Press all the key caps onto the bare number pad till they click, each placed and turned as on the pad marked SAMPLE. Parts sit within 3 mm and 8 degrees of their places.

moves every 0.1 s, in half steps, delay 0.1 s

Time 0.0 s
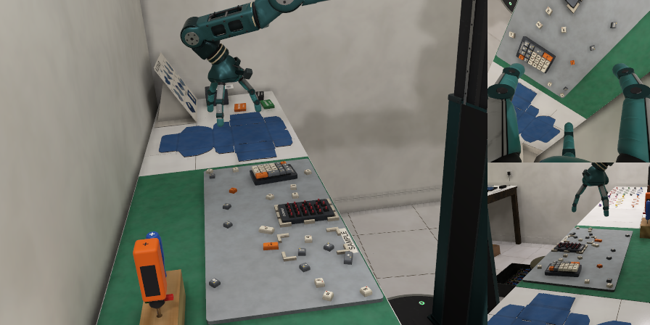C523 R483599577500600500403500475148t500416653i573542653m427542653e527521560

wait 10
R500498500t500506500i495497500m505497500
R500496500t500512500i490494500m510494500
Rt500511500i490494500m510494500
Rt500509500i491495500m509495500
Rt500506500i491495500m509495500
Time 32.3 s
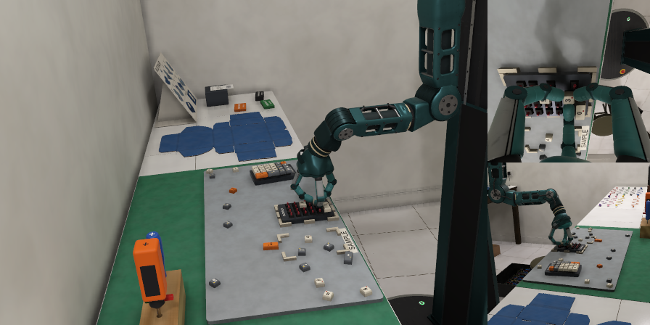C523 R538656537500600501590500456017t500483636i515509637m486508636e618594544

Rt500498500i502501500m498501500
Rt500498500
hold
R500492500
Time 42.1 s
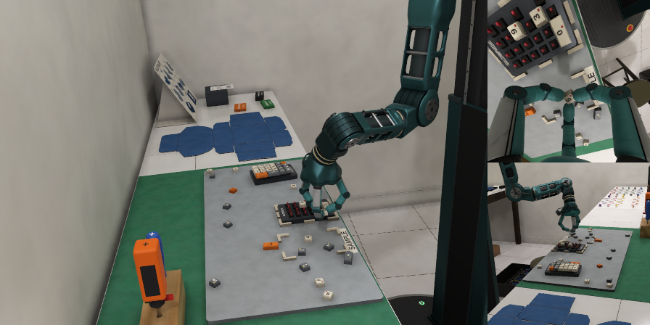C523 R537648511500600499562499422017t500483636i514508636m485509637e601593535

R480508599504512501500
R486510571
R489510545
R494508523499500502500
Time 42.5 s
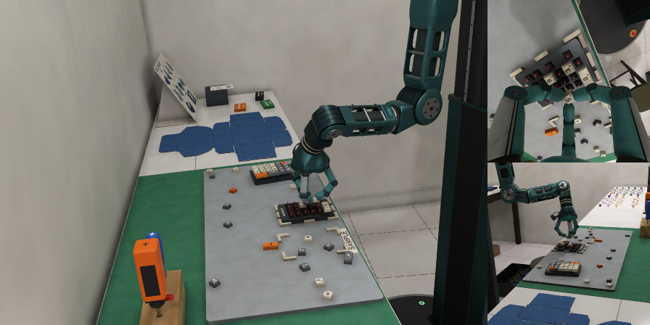C523 R533649529500600500557500418017t500483636i514508636m485509637e604594539

R496506511
hold
R500502500
hold
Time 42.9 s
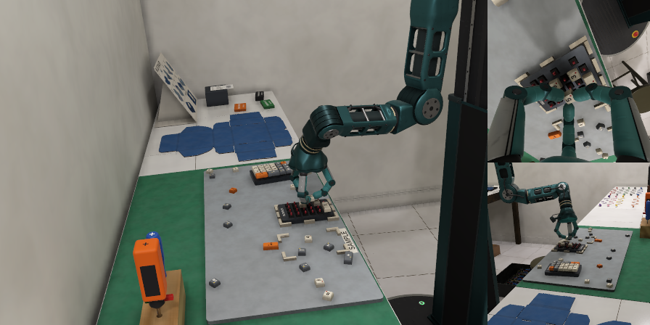C523 R533650531500600500557500418017t500483636i514508636m485509637e605594540

hold
hold
R502510501
R502520501500502500500
R502524501
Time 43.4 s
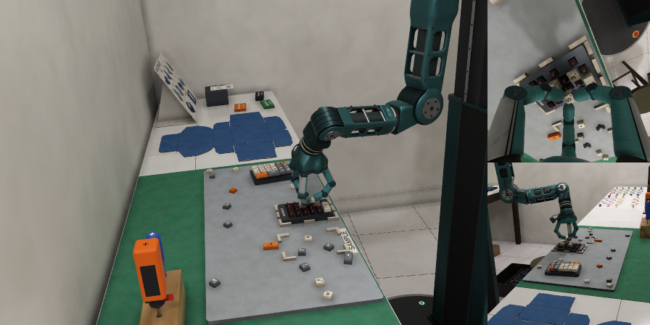C523 R533652531500600500557500418017t500483636i514508636m485509637e605594540

R500520500500502500500
R500514500
Rt500504498i495497497m505497497
R500502500t500501499i498499499m502499499
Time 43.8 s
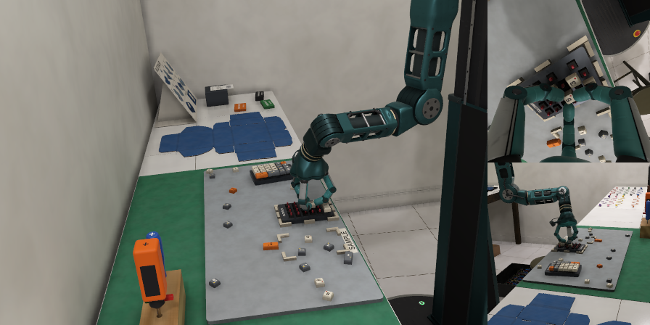C523 R533655531500600500556500417017t500483636i514508636m485509637e605594540

Rt500499500i501500500m499500500
Rt500498500i501501500m499501500
Rt500497501i502501500m498501500
Rt500497501m498501500
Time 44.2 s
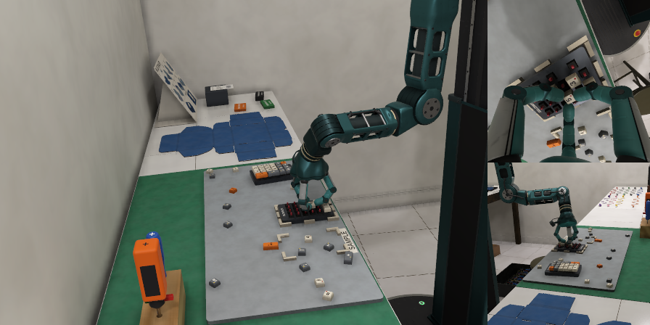C523 R533655531500600500556500417018t500483635i515509637m484509637e605594540

R500500500
R500492500
R500486500t500498501
R500488500i501501500
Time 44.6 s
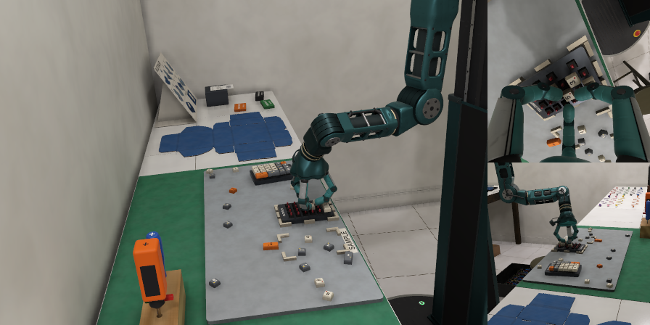C523 R533654531500600500556500417022t500480636i516509637m483510637e605594540

hold
Rt500501500
hold
Rt500503500i497498500m503498500
Rt500505500i495497500m505497500
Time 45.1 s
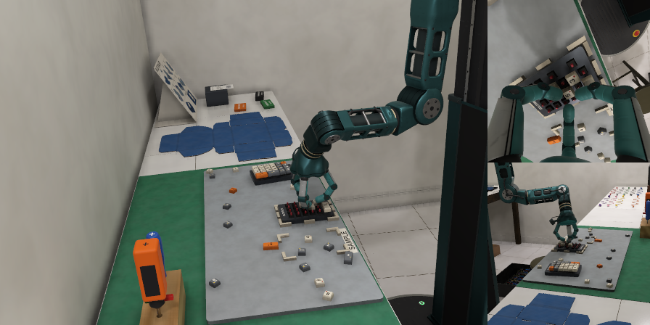C523 R533653531500600500556500417023t500481636i517510637m483510637e605594540

hold
Rt500504500i495497500m505497500
Rt500504500i496497500m505497500
Rt500504500
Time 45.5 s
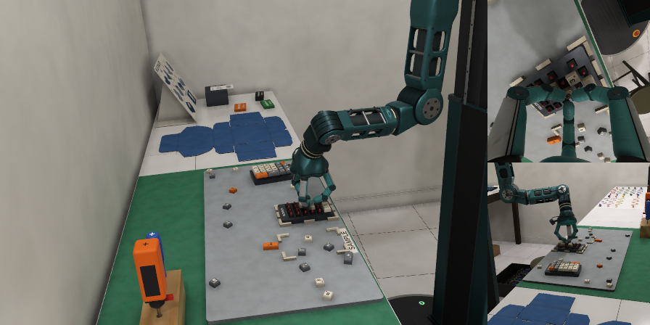C523 R533653531500600500556500417011t500486636i512507637m488507637e605594540

Rt500501499i498499498m502499498
Rt500503498i495497496m505497496
R500502500t500501500i499500500m500500499
Rm499500501
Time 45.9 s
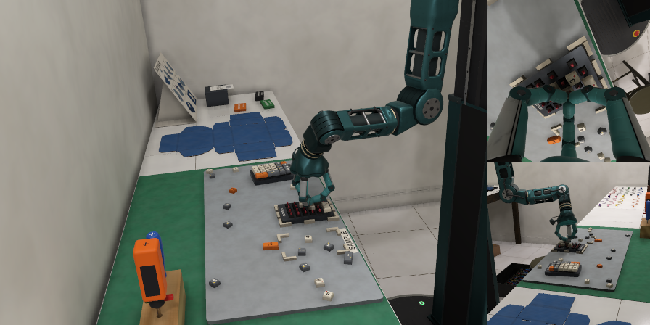C523 R533653531500600500556500417002t500489635i508505635m492504635e605594540

R500502500
R500504500
R500506500
R500510500
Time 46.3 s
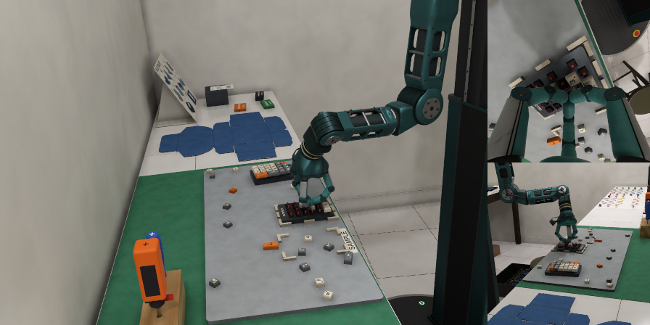C523 R533654531500600500556500417003t500490636i508505636m491505636e605594540

R500514500
R500514500
R502518501
Rt500500501
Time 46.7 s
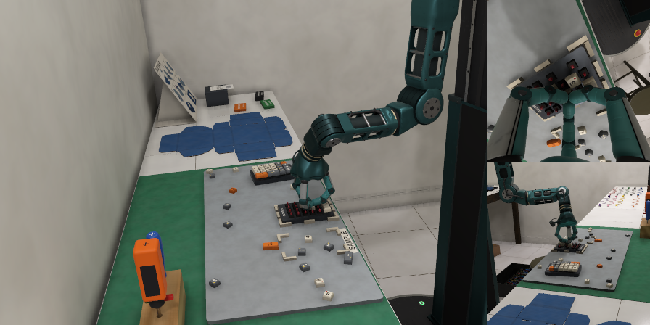C523 R533655531499600500556500417003t500490635i509505636m491505635e605594540

Rt500499501i500500501
Rt500501500i498499499m502499499
Rt500503498i495497497m505497497
R501512496t500504498i494496496m506497496
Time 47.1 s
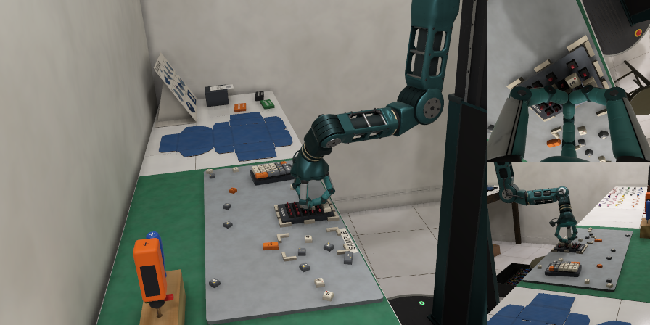C523 R533656531499600500556500417003t500490635i509505635m491505635e605594540

R503500484501498498500m505497498
R504484465501496498500i495497498
R505472436500492500500t500499501i499500500m499500500
R511470408500488500500t500492501i506503501m493504501
